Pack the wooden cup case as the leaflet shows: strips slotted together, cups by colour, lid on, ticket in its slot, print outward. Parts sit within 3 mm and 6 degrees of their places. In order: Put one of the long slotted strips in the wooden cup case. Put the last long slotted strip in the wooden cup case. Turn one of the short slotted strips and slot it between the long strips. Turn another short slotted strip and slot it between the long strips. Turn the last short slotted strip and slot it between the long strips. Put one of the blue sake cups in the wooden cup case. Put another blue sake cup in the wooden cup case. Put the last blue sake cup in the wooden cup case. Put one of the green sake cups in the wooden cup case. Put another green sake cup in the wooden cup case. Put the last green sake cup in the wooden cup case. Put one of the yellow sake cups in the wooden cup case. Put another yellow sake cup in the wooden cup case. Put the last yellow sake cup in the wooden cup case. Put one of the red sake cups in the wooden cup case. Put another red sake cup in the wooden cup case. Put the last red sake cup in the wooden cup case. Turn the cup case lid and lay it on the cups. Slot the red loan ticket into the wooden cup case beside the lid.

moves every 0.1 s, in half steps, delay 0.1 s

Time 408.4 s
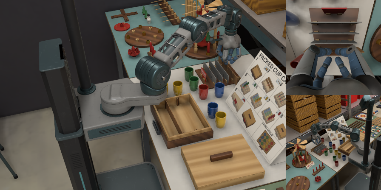C538 R594762638499600500553501585023t500479657i520500658m500521657r480500657e541686590

hold
R500500500
hold
R499506498t500504501i494500500m500496501r504500501
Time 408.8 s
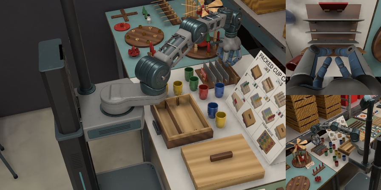C538 R594763638500600500553500585023t500479657i520500658m500521657r480500657e541686590

R499524498
R499540498t500504500m500495500r504500500
R500532500t500506500i494500500m500494500r505500500
Rt500506500i494500500m500494500r506500500
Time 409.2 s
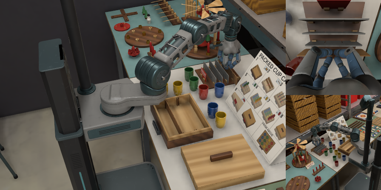C538 R594769637500600500553500585013t500484658i514500658m500516658r484500658e542688590

R500500500t500505500i494500500m500494500
Rt500501499i497500499m500498499r502500499
Rt500505497i490500494m500491495r509500495
R500498500t500510494i484500490m500484490r515500491
R500486500t500512493i480500487m500480488r519500488
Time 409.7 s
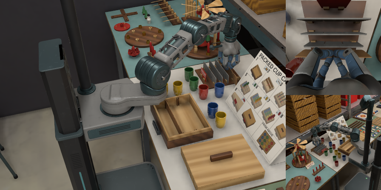C538 R594769637500600500553500585006t500488657i512500658m500513658r487500657e542688590

R500468500m500482489r518500490
R500440500i482500489r517500490e496484495
R495420494t500510495
R480416470
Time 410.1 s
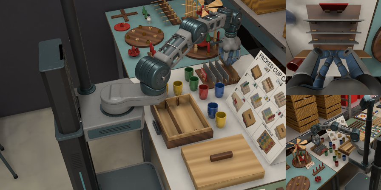C538 R594755637500600500553500585005t500489656i511500657m500512657r488500657e540684589

R459428443
R442452420
R434476411
R431494407
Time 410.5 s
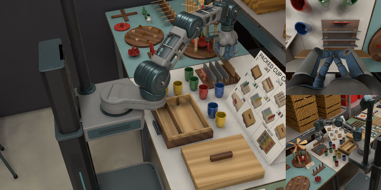C538 R582747620501600500553499585005t500488657i511500657m500512657r488500657e532669573

R431498404
R431500404
R429500405500498503500
R431500407
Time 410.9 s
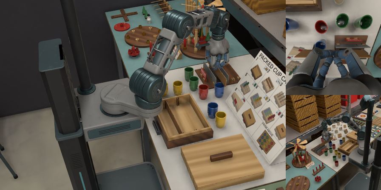C538 R567747601501600501552499585005t500488657i511500657m500512657r488500657e519658555

R431500407e438466422
R432500405e438472424
R432500405498498501500
R431500407
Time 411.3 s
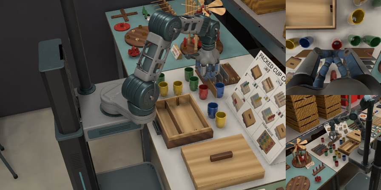C538 R553747581501600500551499586005t500488657i511500657m500512657r488500657e505651539

R431500407
R432498405
R433500407
R433508410
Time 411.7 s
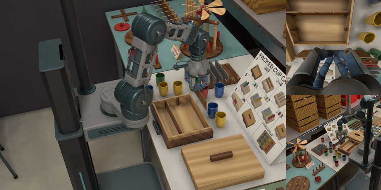C538 R540747564501600500551499586005t500488657i511500657m500512657r488500657e490645525

R438516416
R454528437
R473534462
R488524484
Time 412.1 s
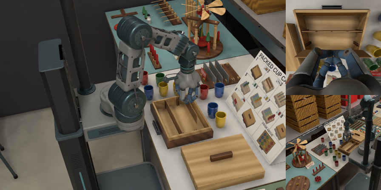C538 R530753550500600500551500586005t500488657i511500657m500512657r488500657e482644518

hold
hold
R501500502
hold
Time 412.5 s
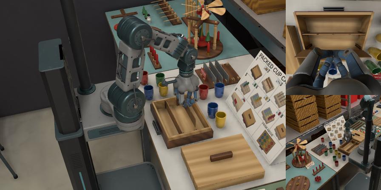C538 R530753550500600500551500586005t500488657i511500657m500512657r488500657e482644518

hold
R498508501501498502500
R500518503501496502500
R501530502
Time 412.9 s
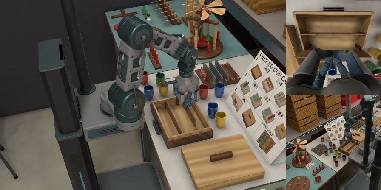C538 R530755550499600500550500586005t500488657i511500657m500512657r488500657e483644519

R500540500
R499546498
R500548500
R500544500
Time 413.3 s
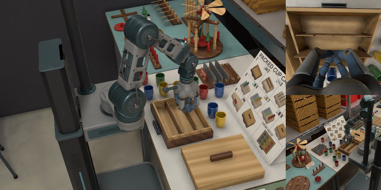C538 R530764550499600500550500587005t500488657i511500657m500512657r488500657e489646523

R500536500e517516514
R500520500i481500489m501482490
hold
hold
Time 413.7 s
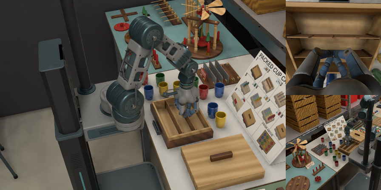C538 R530769550499600501550500587005t500488657i511500657m500512657r488500657e492648525

R500500500t500507496i485500491m501486492r512500493
R500498500t500502499i495500498m500495498r504500498
Rt500499500i501500500m500501500r499500500
R500496500t500497500i503500500m500503500r497500500
R500476500t500495500i505500500m500505500r495500500
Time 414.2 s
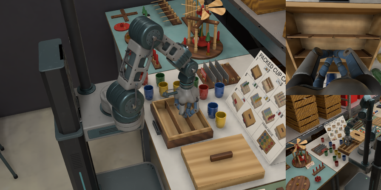C538 R530769550499600501550500587008t500487657i513500658m500514658r486500657e491648524

R501450504t500492500i509500499m500507499r492500500
R513430521i508500499m500506499
R528426542t500497501i505500500m500503500r497500501
R545444567i501500500
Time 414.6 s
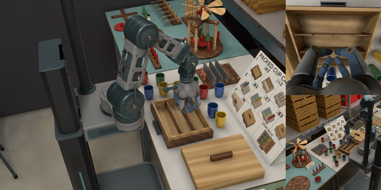C538 R531758552500600501550499587022t500479657i521500657m500520657r479500657e487645522

R556470587r501500500
R564488596498502501500
R565496597
R562500597
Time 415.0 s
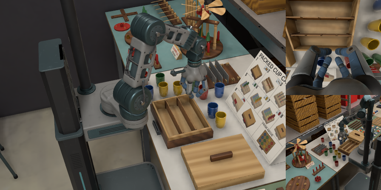C538 R543752570499600500551501586022t500480658i521500657m500520657r480500658e499648533

R562502597502502499500
R565502597e559534565
R564500596e557542567
R562500597e554538569
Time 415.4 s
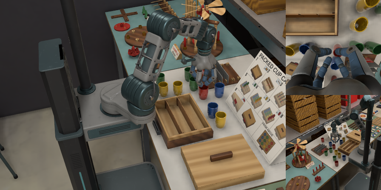C538 R556752590499600500551501586022t500480658i521500657m500520657r480500657e512656547

R562500597500502497500e554534575
R562502597e554540578
R564500596
R562500594
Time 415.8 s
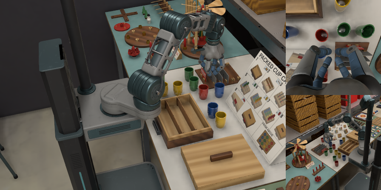C538 R569752610499600500552501585022t500480658i521500657m500520657r480500657e524664564

R564504596
R560518591500502497500
R555534582
R537546558
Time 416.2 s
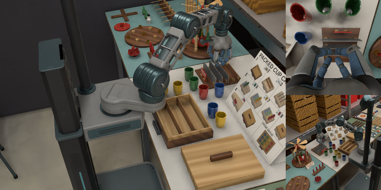C538 R583755632499600499553501585022t500480658i521500657m500520657r480500657e534676582

R520550530
R507532508
hold
R500500500
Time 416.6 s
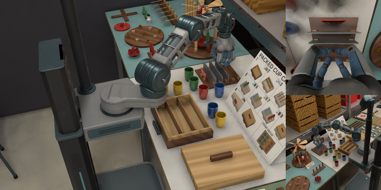C538 R586762636500600500553500585022t500480658i521500657m500520657r480500657e537680586

hold
hold
R499522498t500506500i495500500m500495500r505500500
R499542498
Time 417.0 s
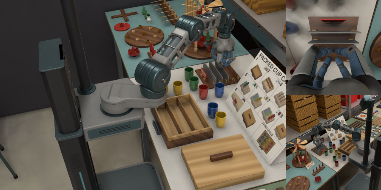C538 R586763636500600500553500585020t500481658i520500657m500520657r481500657e537681586

R500536500t500506499m500495500r505500500
Rt500506499i495500500m500495500r505500500
R500500500t500506500i495500500m500495500r505500500
Rt500499500i495500500m500495500r501500500
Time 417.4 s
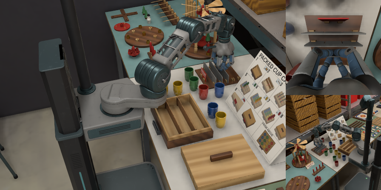C538 R586768636500600500553500585008t500487658i514500658m500514658r486500658e537683586

Rt500499499i497500500m500500499r499500499
Rt500506497i494500497m500492496r508500496
R499490498t500512495i488500493m500486492r516500492
R500474500t500514493i483500489m500481489r520500489
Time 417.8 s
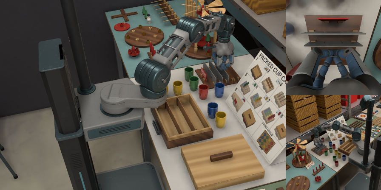C538 R586767636500600500553500585005t500489657i512500657m500513657r487500657e537682586

R500446500e495484494
R499426496r518500490e491478487
R485420473500496500500e481456469
R471426448500490500500e470446444
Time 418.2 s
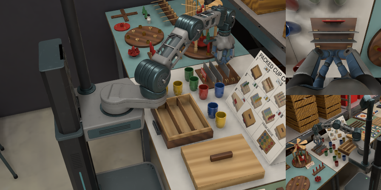C538 R584752632501600500551500586004t500489657i512500657m500512657r488500657e535676583

R459448430500478500500e463446429
R454472418500470503500e460446423
R454490421500466503500e462454428
R456498427498464501500e460464435
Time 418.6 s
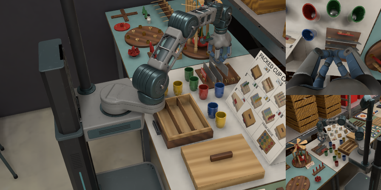C538 R576747618500600501535499594004t500489657i512500657m500512657r488500657e527665568

R457500429498462501500e462468440
R459500427498462501500e462470440
R460498429498462501500e460472442
R459500430500464500500
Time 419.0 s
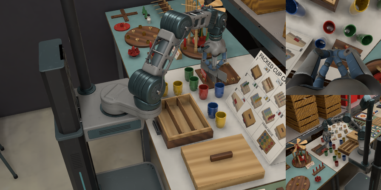C538 R567747603501600500508500600004t500489657i512500657m500512657r488500657e518659555

R459500430500464503500
R459500430498462501500
R460500429498462501500
R459500430498464501500
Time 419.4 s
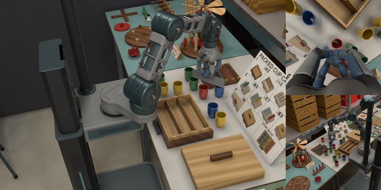C538 R558747587500600500478500598004t500489657i512500657m500512657r488500657e509654544

R459498430500464500500
R459498430500464500500
R459498430498464501500
R461500430498464501500
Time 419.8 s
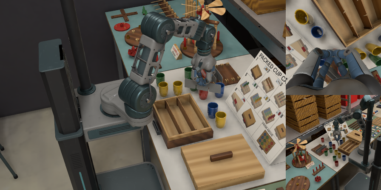C538 R550747574501600500456500590004t500489657i512500657m500512657r488500657e500649533

R460500429498462501500
R459500430498462501500
R459500430500464500500
R459500430500464500500
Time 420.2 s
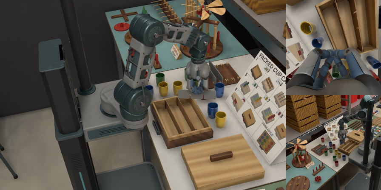C538 R541747559501600500434500575004t500489657i512500657m500512657r488500657e490646523

R457500426498462501500
R455502423498464501500
R454508418498470501500
R451514418500478500500
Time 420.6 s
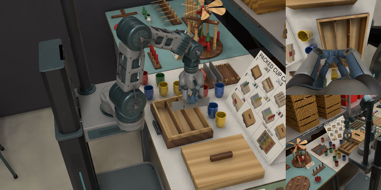C538 R531748541500600500416500554004t500489657i512500657m500512657r488500657e478643515

R462526435498488501500
R475532458498494501500
R490524482
hold
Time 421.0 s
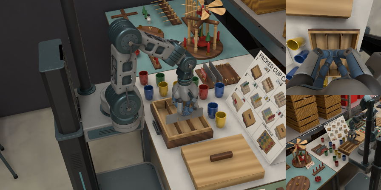C538 R526753533500600500414500550004t500489657i512500657m500512657r488500657e474643512

R499500498
R500500500t500511494i484499490m499483490r518499490
hold
R501504502502502499500
R504510502503504497500i484499490m499483490r518499490
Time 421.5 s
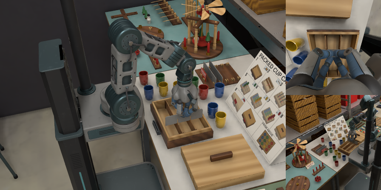C538 R526753533500600500414500551004t500489657i512500657m500512657r488500657e474643512

R503522500503504497500i484499491m499483491r518499490
R500536500i484499491m499483491r518499490
R500544500502500499500i484499491m499483491r518499490
R501546502i484499490m499483490r518499490
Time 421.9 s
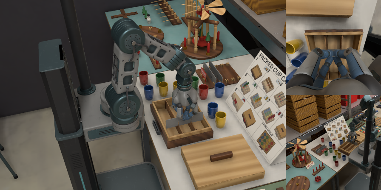C538 R527761533501600502415500552004t500489657i512500657m500512657r488500657e478644514

R500544500i484499490m499483490r518499490
R500540500i484499490m499483490r518499490
R500528500i484499490m499483490r518499490e516512510
Ri484498490m499483490r518498490
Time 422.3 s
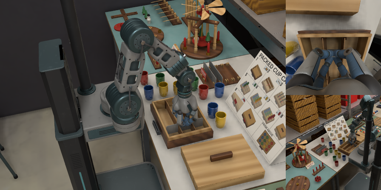C538 R527768533501600502415500552004t500489657i512500656m500512657r488500657e484646516

Ri484498490m499483490r517498490
Ri484498490m499483490r517498490
Ri484498490m499483490r517498490
Rt500509496i488499493m499487493r513499493
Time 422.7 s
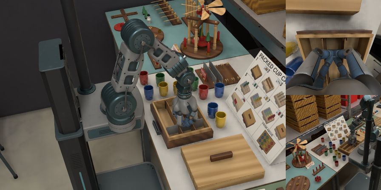C538 R527768533502600502415501552004t500489657i512500656m500512657r488500657e484646516

Rt500503499i496500498m500496498r505500498
R500500500t500499500i501500500m500501500r499500500
Rt500497500i503500500m500503500r497500500
R500496500t500495500i505500500m500505500r495500500
R500476500t500492500i508500500m500508500r492500500
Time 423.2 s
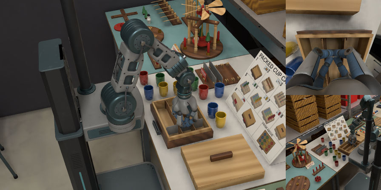C538 R527768533502600502415501552011t500486657i515500657m500515657r485500657e484646516

R501454504t500492500i508500501m500507500r492500500
R511434522500504500500t500496500i504500501m500504500r496500500
R524428543500510500500i501500500m500501500r499500500
R535446565498520501500i499500500r501500500
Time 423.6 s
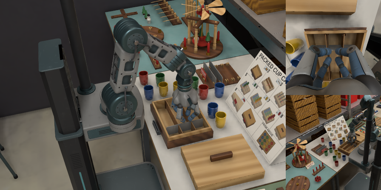C538 R529756538502600502416501555023t500479657i521500658m500521657r478500657e477644514

R541470578500530503500
R541488581501536502500
R540496577501536502500
R536500572500536500500
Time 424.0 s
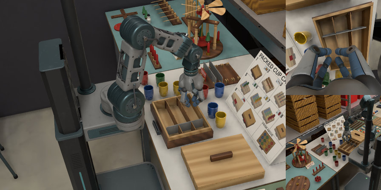C538 R537752554501600501432500573023t500479657i521500657m500521657r479500657e486645521

R537502571500536500500
R537500571500538500500
R537500571501538502500
R537500571501536502500e538524541
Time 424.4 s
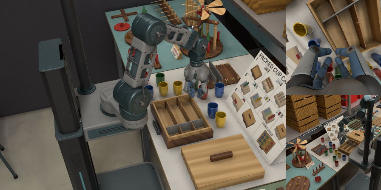C538 R545752569501600501454500589023t500479657i521500657m500521657r479500657e497648530

R536500572500536500500e539522546
R534500571502536499500e539520546
R538500572502536499500
R537500571500538500500
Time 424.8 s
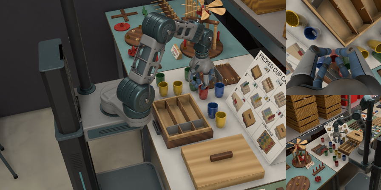C538 R552752584501600501478500598023t500479657i521500657m500521657r479500657e505652540

R534500571500538500500
R536500572500536500500
R537500571502536499500
R536500569502536499500
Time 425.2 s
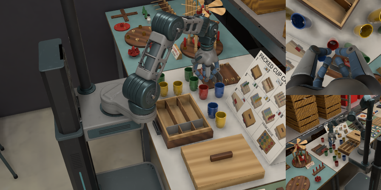C538 R561752600500600500509500600023t500479657i521500657m500521657r479500657e514657551

R537500571500536500500
R537500571500536500500
R536502572500538500500
R537502574500538500500
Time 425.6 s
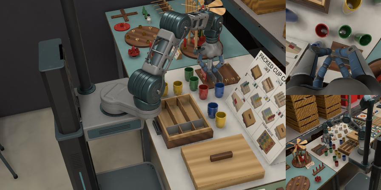C538 R568752615500600500535500594023t500479657i521500657m500521657r479500657e522663563

R541504578502534499500
R542518583502528499500e537550568
R539534580500522500500
R528546555500512500500
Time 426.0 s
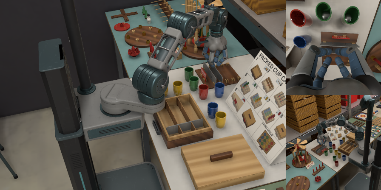C538 R576755630499600499551501586023t500479657i521500657m500521657r479500657e530673578

R515548529
R504530507
R501512502
hold
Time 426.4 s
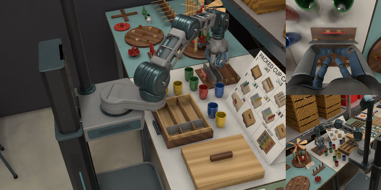C538 R578762634499600500553501585023t500479657i521500657m500521657r479500657e532677582

hold
hold
R500520500502500499500t500505500i495500500m500495500r505500500
R499540498
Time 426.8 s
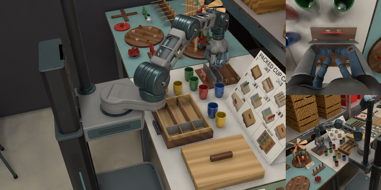C538 R578765634500600500553500585019t500482657i519500657m500519657r481500658e532677582

R499534498t500505500i495500500m500495500r505500500
R500514500t500505500i495500500m500495500r505500500
Rt500505500i495500500m500495500r505500500
Rt500505500i495500500m500495500r505500500
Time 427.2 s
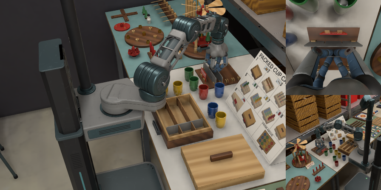C538 R578768634500600500553500585009t500486658i514500658m500514658r486500658e533679582

Rt500502498i497500498m500497498r503500498
R499498498499502498500t500506496i491500494m500490494r510500494
R500488500t500510493i484500490m500484490r516500490
R500470500500500500500t500512494i483500490m500483490r518500490
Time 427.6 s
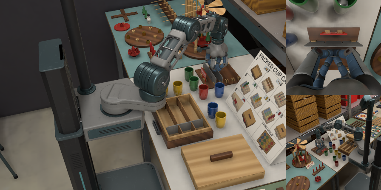C538 R578767634501600500553500585006t500488657i512500657m500512657r488500657e532678582

R500442500t500511494
R496422493500498500500
R480418470500492500500
R463430442500484500500
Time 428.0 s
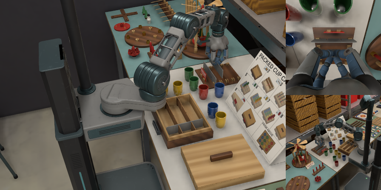C538 R575751630501600500550499587005t500488656i512500656m500512656r488500657e529671578

R456454427500474500500e460456429
R454478428498466501500
R457494434498462501500
R459498437498460501500
